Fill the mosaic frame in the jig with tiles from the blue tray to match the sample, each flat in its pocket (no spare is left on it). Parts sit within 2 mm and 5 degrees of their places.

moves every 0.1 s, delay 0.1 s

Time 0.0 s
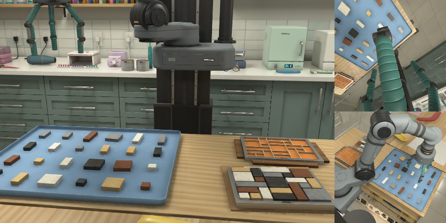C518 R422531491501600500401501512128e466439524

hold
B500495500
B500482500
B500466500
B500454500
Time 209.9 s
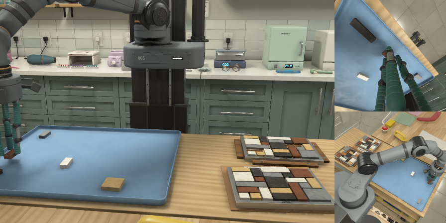C518 R396589455500600499401500514031e435483487

R549488502501487499500
R554495502501487499500
R554499503501486499500
R553500503501486499500
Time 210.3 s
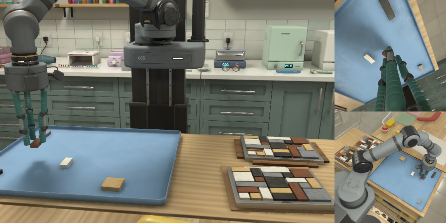C518 R415583456499600499400499496031e449472488

R553500503501486500500e536489500
R553500503501486500500e538490502
R555500503501486499500
R554500503501487499500
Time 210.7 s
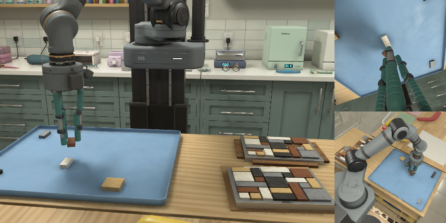C518 R441583458499600499404499472031e469465489

R553501503501487500500
R553500503500486500500
R554499503500486499500
R554499503500487499500
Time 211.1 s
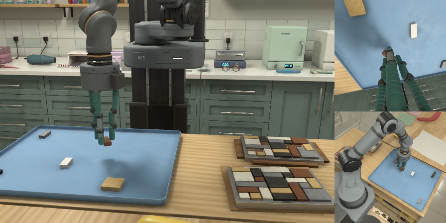C518 R462583459499600500411499455031e481462490

R553500502501486499500
R553501502501486499500
R554501503500486499500e537500507
R554500503500486500500e538500506
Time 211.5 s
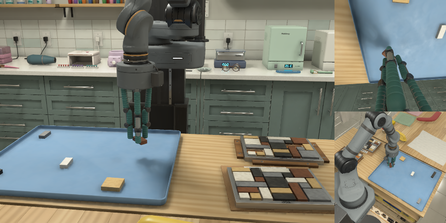C518 R485583460500600500422500438031e496460491

R554499504500487500500e536498504
R553500503500487500500e536498505
R553500502500486499500e535500507
R554500503500486499500
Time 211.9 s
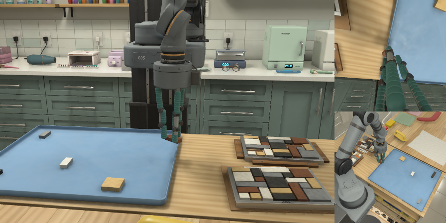C518 R508583462499600500436500423031e512459493

R554500503500486499500
R553500503500486500500
R553500502500486500500
R554500502500486499500
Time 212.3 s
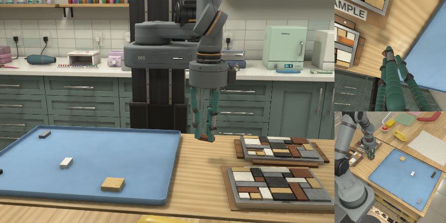C518 R531583464499600500454500411031e528460496

R553501503500487499500
R548503503500487499500
R543506503500487499500
R533509502500488499500
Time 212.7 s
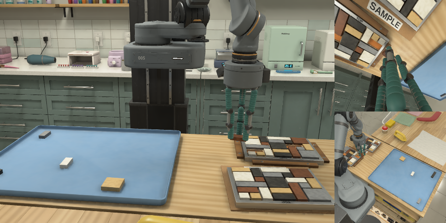C518 R554583465499600500473500404031e542463499

R522511501499491499500
R511511500499494499500
R503509500
R500507500
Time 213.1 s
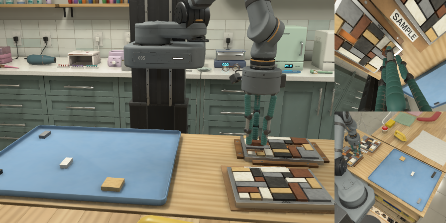C518 R564588466500600500487500401031e549467498

R500504500
R500502500
R500500500
hold
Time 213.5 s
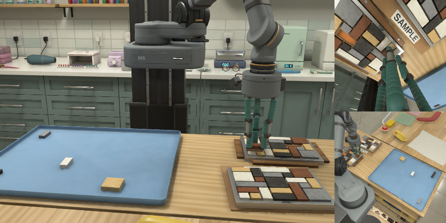C518 R564590466500600500487500401031e549469498

hold
R500503500
R499505501
R499505501
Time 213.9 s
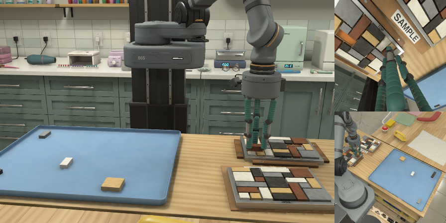C518 R564591466500600500487500401031e549469497

R500505500
R500504500
R500504500
hold
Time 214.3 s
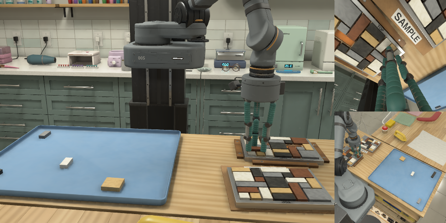C518 R564593466500600500487500401031e549470497

hold
hold
R500500500500500500510
R500500500500500500508
hold
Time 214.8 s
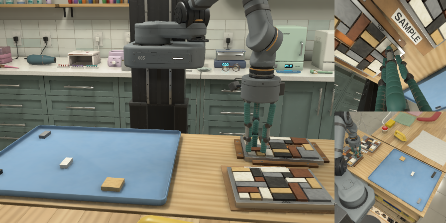C518 R564593466500600500487500401033e549471496

hold
R500496500
R500488500
R492481499500503500500
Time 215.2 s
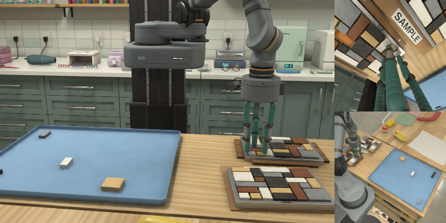C518 R564592466500600500487500401039e549469497

R480479498500508500500
R466482496500512500506e477484503
R454489494501514500500e471490499
R449495494501516500500
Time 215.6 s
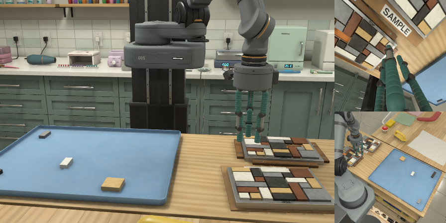C518 R556584465500600499477499403039e543463499

R447498495500516501500
R447500495500516501500
R448500494500516500500
R447500494500516500500
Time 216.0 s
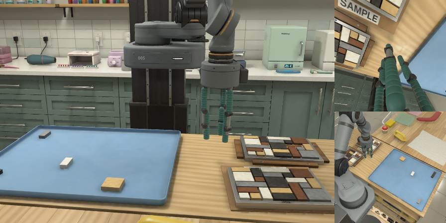C518 R534583462500600500455500411045e529460496

R447500494501516501500
R447500494501516501500
R447500494500516501500
R447500494500516500500
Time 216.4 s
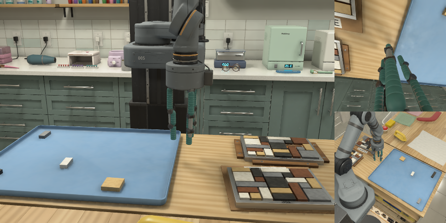C518 R511583460500600500434500425045e513460492

R447500494500516500500
R447500495500516501500e467505496
R448500495500516501500e468507497
R448500495500516501500
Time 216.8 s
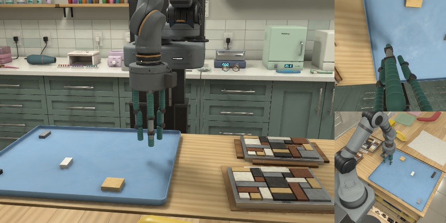C518 R488583457500600500418501443045e498461489

R447500495500516500500
R447500494499516500500
R447500494499516501500
R448500495500516501500
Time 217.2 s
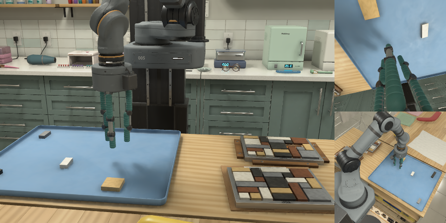C518 R462583454501600500405500467045e479464487

R448501494500516501500
R451504494500516500500
R457508495500516500500
R468511497499515501500
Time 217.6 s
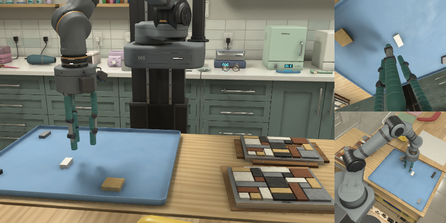C518 R443583452500600501401500488045e467468485

R481514498499512501500
R491512499499508501500
R497508499499504501500
R500504500
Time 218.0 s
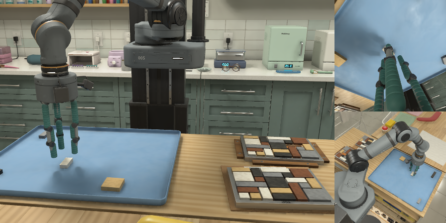C518 R433589451500600500400500506045e460474483

R501501500500500500500
R500500500
hold
hold
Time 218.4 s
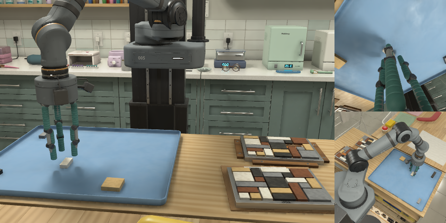C518 R433590450500600500400500508045e459475483

R500504500
R500509500
R500511500
R500509500e500509499
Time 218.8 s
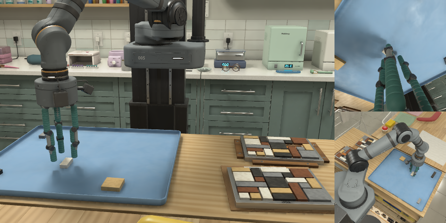C518 R433592451500600500400500507045e459476483

R500506500
R500504500
R500502500
hold
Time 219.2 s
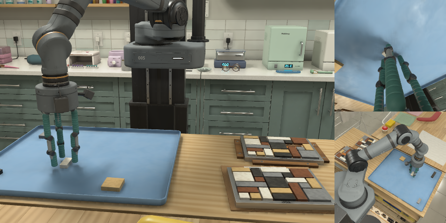C518 R433595450500600500400500507045e459479482

R500500500
R500500500500500500460
R500500500500500500460
R500500500500500500460
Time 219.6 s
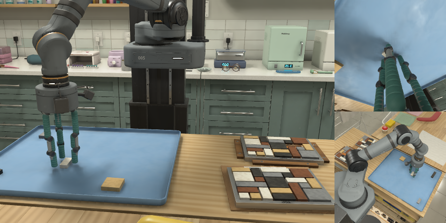C518 R433595451500600500400500507041e459479482

R500500500500500500460
hold
hold
hold
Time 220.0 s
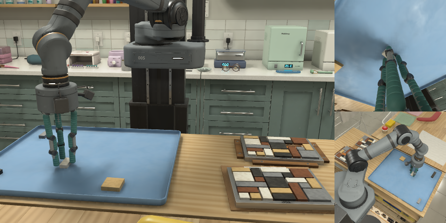C518 R433595451500600500400500508031e459479482

hold
hold
hold
R500491500
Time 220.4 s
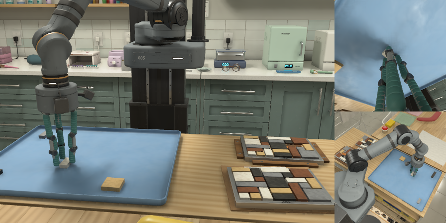C518 R433595451500600500400500507031e459479482

R502482500500499500500
R513476502500496500500
R526475504500492500500
R540481505501488500500
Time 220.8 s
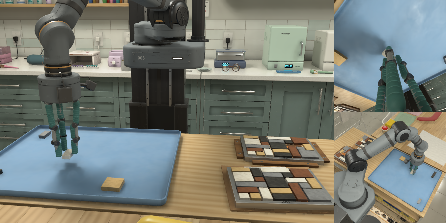C518 R438586451500600499400500501031e465471485

R550489507501486500500
R554496507501486500500
R555499507501487499500
R555500508501487499500
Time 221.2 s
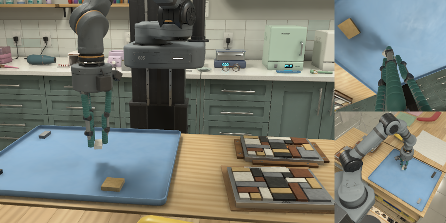C518 R458583454499600499401499483031e476465487

R554500508500486500500
R555500507500486500500e538495507
R555500507501486499500e537497507
R555500508501486499500
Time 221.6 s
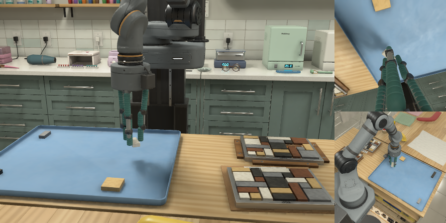C518 R481583457499600499407499463031e492462490

R555500507500486500500
R555500507500486500500
R555500507500486499500
R555500507500486499500
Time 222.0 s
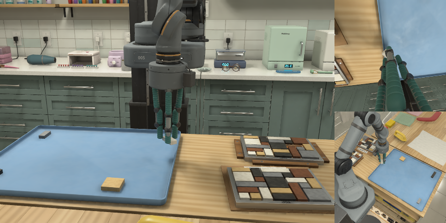C518 R505583461499600500417499444031e509460493

R554500508500487499500
R555500508500486500500
R555500507500486500500
R555500507500486499500
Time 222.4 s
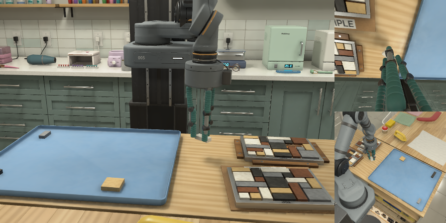C518 R532583465499600500433499426031e529460497

R555500507500487499500
R555500507500486499500e534508512
R555500508500486499500
R555500508500486499500
